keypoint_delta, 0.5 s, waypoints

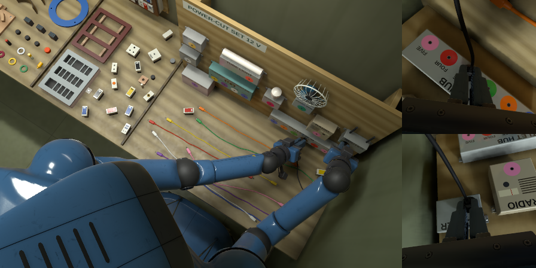R 469 1264 311, 39 70 60, -84 0 54, 10. L 372 1441 374, 68 57 46, -73 50 47, 10. Base. Camera 1530, -1 96 27, 100 1 0

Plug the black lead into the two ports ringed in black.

R498505496495495510511495499 L499501496508494497493504507 B503499502
